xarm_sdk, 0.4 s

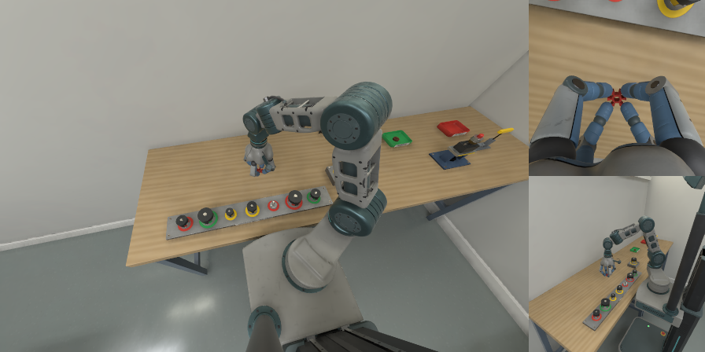R 449 73 74, 1 0 -100, 59 81 1, 25, tips 0 -22 156, 22 0 156, 0 22 156, -22 0 156. Base. Head -12 56. Camera 9 148 685, 55 -12 -83, -21 -98 0
arm.set_servo_cartesian([449.3, 73.1, 74.4, 179.5, 0.3, 144.1])
arm.set_gripper_position(133)
arm.move_thumb(0.0, -22.4, 156.2)
arm.move_index(21.8, 0.0, 156.2)
arm.move_middle(0.0, 21.7, 155.9)
arm.move_ring(-21.8, 0.0, 156.4)
base.move(0.0, 0.0, 0.0)
head.move(-12.3, 56.1)

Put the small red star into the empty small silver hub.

arm.set_servo_cartesian([332.6, 52.9, 78.3, 180.0, 0.0, 135.9])
arm.set_gripper_position(54)
arm.move_thumb(0.0, -18.1, 154.4)
arm.move_index(14.0, 0.0, 153.4)
arm.move_middle(0.0, 15.1, 153.2)
arm.move_ring(-14.3, 0.0, 153.4)
base.move(0.1, 0.0, 0.0)
head.move(-12.1, 55.9)
